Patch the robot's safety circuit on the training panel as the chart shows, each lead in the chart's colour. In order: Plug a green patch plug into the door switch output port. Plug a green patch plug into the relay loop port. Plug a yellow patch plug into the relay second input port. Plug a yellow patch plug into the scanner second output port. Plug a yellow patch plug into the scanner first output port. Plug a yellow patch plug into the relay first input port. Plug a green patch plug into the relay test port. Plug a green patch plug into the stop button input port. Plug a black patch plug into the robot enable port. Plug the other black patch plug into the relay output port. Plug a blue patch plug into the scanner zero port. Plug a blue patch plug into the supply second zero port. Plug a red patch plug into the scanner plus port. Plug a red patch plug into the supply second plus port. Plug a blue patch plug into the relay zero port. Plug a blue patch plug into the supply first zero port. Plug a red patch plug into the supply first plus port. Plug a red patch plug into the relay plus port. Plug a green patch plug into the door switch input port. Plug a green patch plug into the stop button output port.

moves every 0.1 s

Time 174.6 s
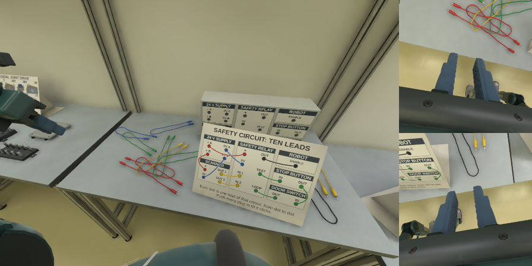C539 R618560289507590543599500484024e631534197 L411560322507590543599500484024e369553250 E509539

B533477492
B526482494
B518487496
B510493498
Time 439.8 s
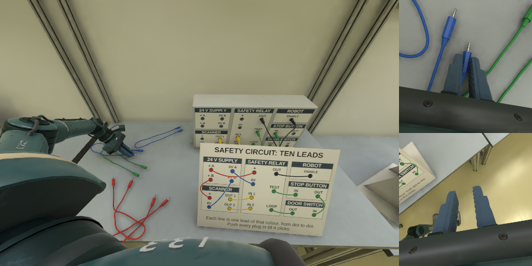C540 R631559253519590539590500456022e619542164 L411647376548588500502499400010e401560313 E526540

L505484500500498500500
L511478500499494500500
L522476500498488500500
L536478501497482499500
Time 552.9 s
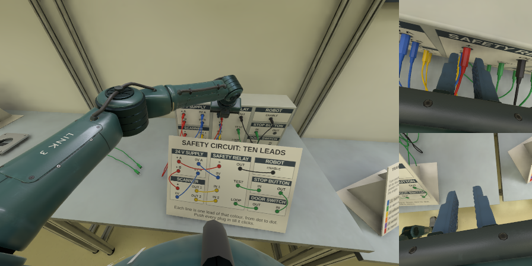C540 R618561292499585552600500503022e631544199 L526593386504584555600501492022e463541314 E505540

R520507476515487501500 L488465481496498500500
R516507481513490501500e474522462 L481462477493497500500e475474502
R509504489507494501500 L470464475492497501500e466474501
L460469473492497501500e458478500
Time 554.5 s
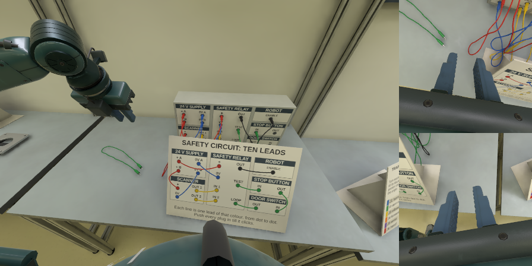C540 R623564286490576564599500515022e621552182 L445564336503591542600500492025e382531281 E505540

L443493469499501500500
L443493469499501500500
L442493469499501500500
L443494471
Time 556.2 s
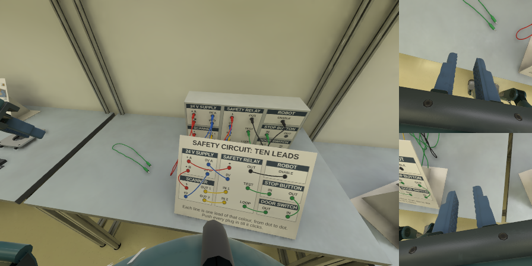C540 R623564286490576564599500515022e620552183 L403559315504590543600500492025e367546235 E505540

B503523554
B502518543
B501510525
B501505513
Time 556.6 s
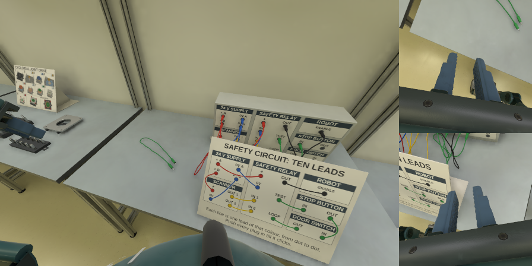C540 R624563286491576564599500515022e621551182 L403560315505590543600499491025e368546234 E505540

B503506518
B505513535
B507520550
L497502501500500500500 B507522555
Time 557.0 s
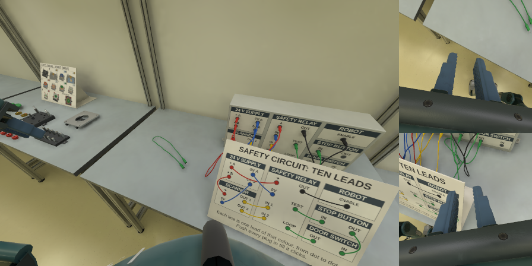C540 R623564286490576564599500515022e620552182 L403559315504590543600500492025e367546235 E505540

B506520550
B504514535
B502506517
B503504513
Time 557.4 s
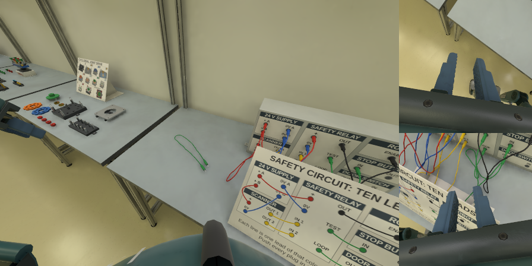C540 R624563286491576564599500515022e621551182 L403560316504590543600499491025e368546235 E505540

B506509526
B509516544
B511520554
B511520554
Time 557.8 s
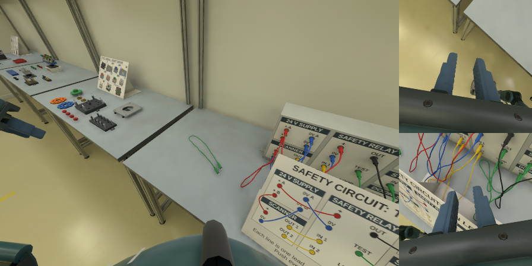C540 R623563286490576564599500515022e621552182 L403560316504590543600500492025e368546235 E505540

B509516544
B505509527
B503504513
B505505517
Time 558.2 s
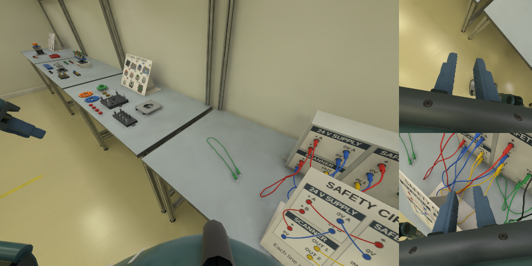C540 R623563286490576564599500515022e621551182 L403560316504590543600499491025e368546235 E505540

B510510534
B514516550
B515518555
B514516550
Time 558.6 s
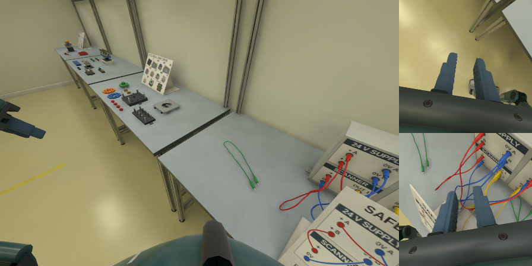C540 R623563286490576564599500515022e621552182 L403560315504590543600500492025e368546234 E505540

B510511535
B504505516
hold
hold
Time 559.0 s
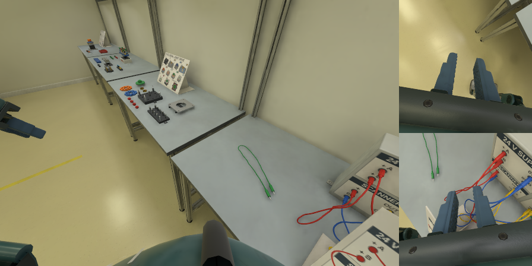C540 R623563286490576564599500515022e621551182 L403560316504590543600499491025e368546234 E505540

hold
hold
hold
hold
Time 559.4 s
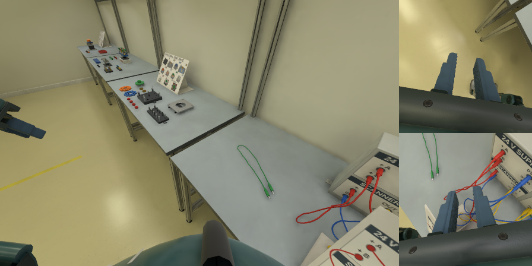C540 R623563286490576564599500515022e621552182 L403560316504590543600500492025e368546235 E505540

hold
E492500
E470500
E438500
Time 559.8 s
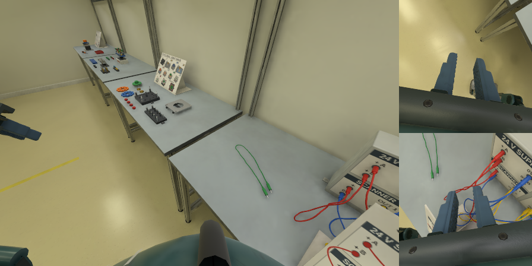C540 R621563290488576563598500519022e622552187 L400560312502590543600500495025e368546230 E503540

E405500
E378500
E364500
E363500
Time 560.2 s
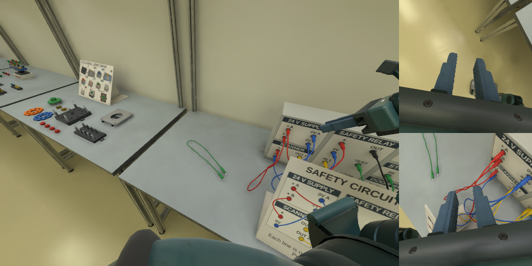C540 R581563337461576552580500560022e628552245 L373560258483590540592500540025e381546170 E476540

E378500
E405500
E441500
hold
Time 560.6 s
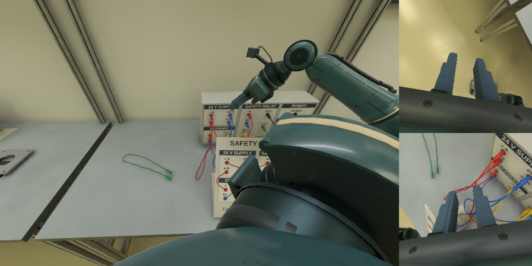C540 R526563361442576529545500589022e608552299 L373560199467590528565500576025e419546123 E450540

hold
hold
hold
hold
hold
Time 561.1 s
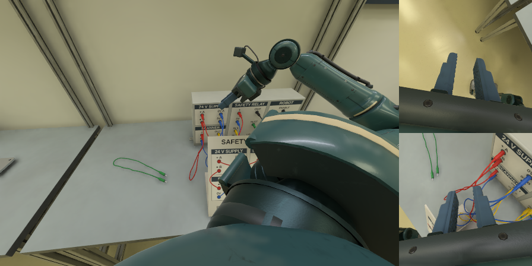C540 R521563361441576527542500591022e606552303 L375560194466590527562500579025e423546120 E448540

R496501497500497501500
R490503494501493502500
R481506488501486504500
R473508482501479505500
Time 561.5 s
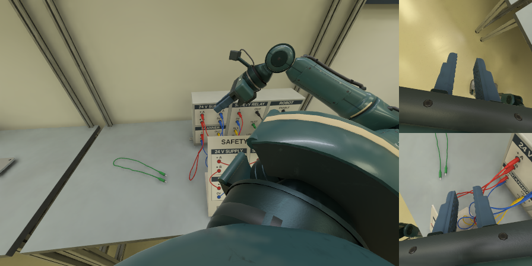C540 R515565358435574519528500596022e605552304 L375560194466590527562500579025e423546120 E448540

R466510477501473507500
R461512474501469508500e490506522
R461513472500468509500e486504527
R461512472498468509500e483499532
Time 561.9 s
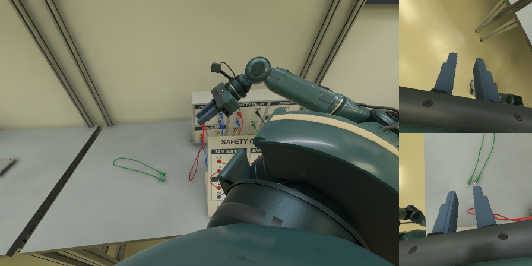C540 R499571346425565487482500598022e601554312 L375560194466590527562500579025e423546120 E448540

R463512471497469508500e479492536
R464512471497469508500e474489539
R464512472496468508500
R465511473495468507500
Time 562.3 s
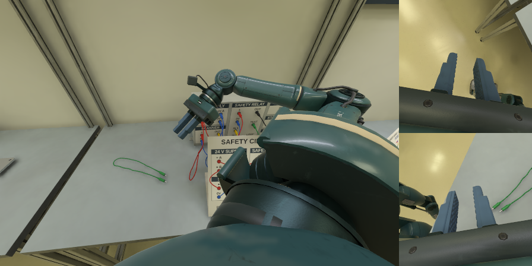C540 R482576334434555449439500579022e589549329 L375560194466590527562500579025e423546120 E448540

R466512473494469506500
R468512474494469506500
R472512479496469503500
R477512486500470501500
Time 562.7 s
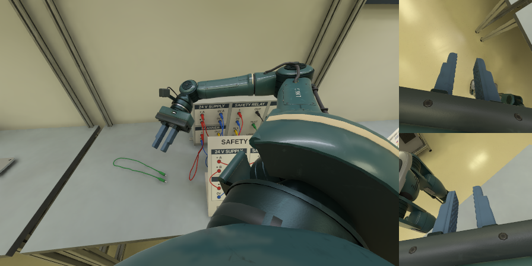C540 R469581325462548421410501544022e565539348 L375560194466590527562500579025e423546120 E448540

R483511495505470499500
R489510503509471498500
R492509509513471499500
R494510513515471500500
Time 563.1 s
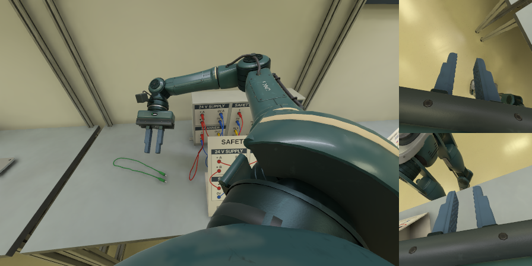C540 R465585326499560420400499501022e539535354 L375560194466590527562500579025e423546120 E448540

R494510515516471501500
R493510516516472502500e458491497
R493510516515472504500e464490495
R492510517515472506500e471491494
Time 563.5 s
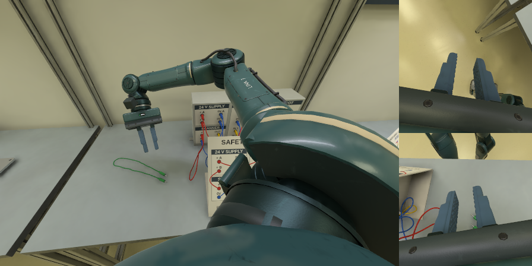C540 R462590333526577442409500459022e521532353 L375560194466590527562500579025e423546120 E448540

R492516516513472507500e475495494
R492523515510473507500
R493537513506474506500
R493548512504476504500
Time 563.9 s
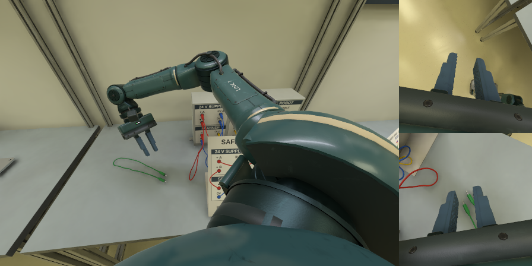C540 R458602339537586465432500427022e511533351 L375560194466590527562500579025e423546120 E448540

R494557510502478503500e476524494
R495559508501480502500e476525492
R496554506501485502500e481526492
R497544504501490501500e487524493
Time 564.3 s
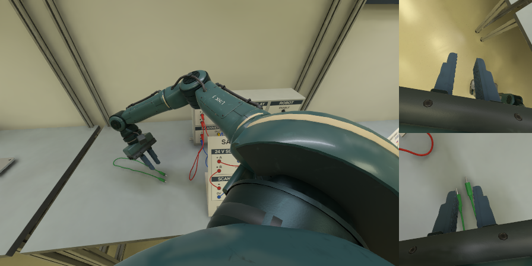C540 R456625343543588477453500412022e501544347 L375560194466590527562500579025e423546120 E448540

R499529502e490516495
R500516501e495506497
R500506500500500501500e498501499
Re502502501
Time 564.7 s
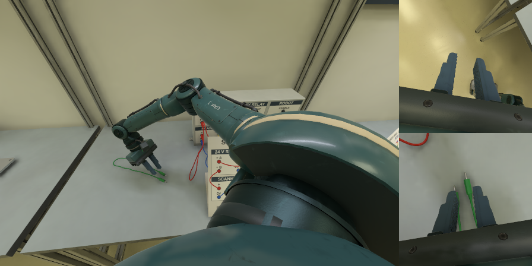C540 R456632343543588479456500410022e498549346 L375560194466590527562500579025e423546120 E448540

hold
hold
hold
hold
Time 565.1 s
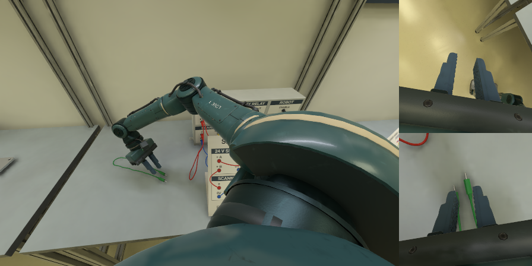C540 R456631343543588479456500410022e498548346 L375559194466590527562500579025e423546120 E448540

R501506499
R503513498500499500500
R505522496
R507527495
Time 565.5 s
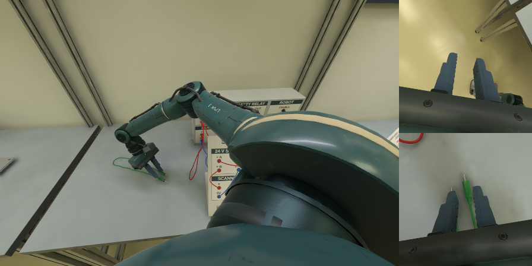C540 R458638342543588479456500410022e498551346 L375559194466590527562500579025e423546120 E448540

R506525496
R504519497
R502513498e496504497
R501508499e495501497
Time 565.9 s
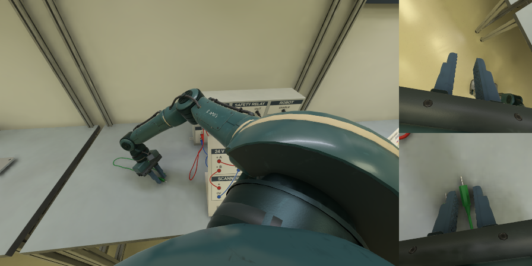C540 R459646341543588479456500410022e498557344 L375559194466590527562500579025e423546120 E448540

Re499501499
R500502500
R500502500500499500500
R500502500500499500478
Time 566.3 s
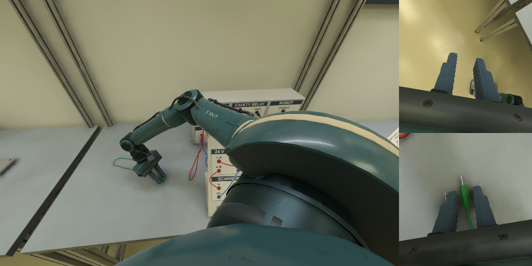C540 R459646341544588480457500410022e497557344 L375560194466590527562500579025e423546120 E448540

hold
hold
hold
hold
hold
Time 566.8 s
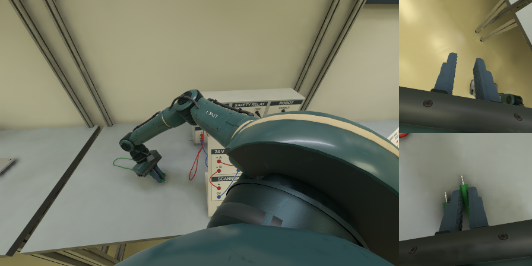C540 R459646341544588480457500410010e497557344 L375560194466590527562500579025e423546120 E448540

R501498499
R500492499500501500500
R499480500500503500500
R498469501500506500500
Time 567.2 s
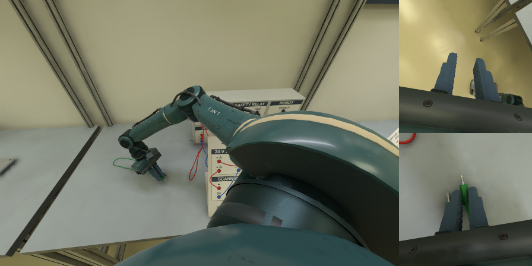C540 R459641341543588478454500411010e498554345 L375560194466590527562500579025e423546120 E448540

R497460502499513499500e511479508
R495454503499520498500e510475507
R492449504499526498500
R490447505499530498500
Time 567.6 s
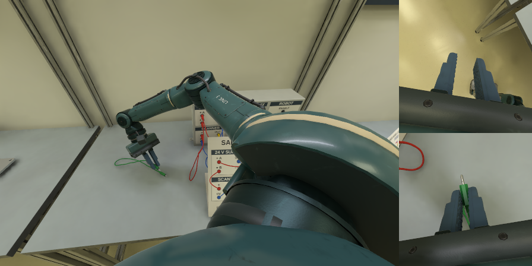C540 R456621342535587465429500430010e504545349 L375560194466590527562500579025e423546120 E448540

R490446505498533498500
R490446506498533498500e519480506
R489447506498533499500e521476504
R488447506498533499500
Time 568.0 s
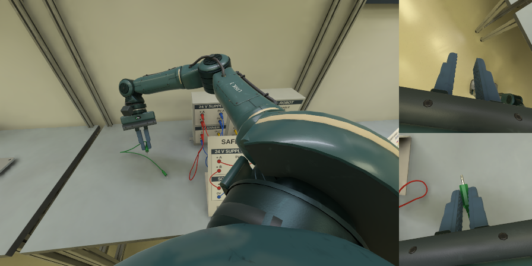C540 R452597345514585450404500473010e513535351 L375559194466590527562500579025e423546120 E448540

R488447507498532499500
R488447507498532499500
R488447508498533500500e523479500
R489446508497533501500e523478499
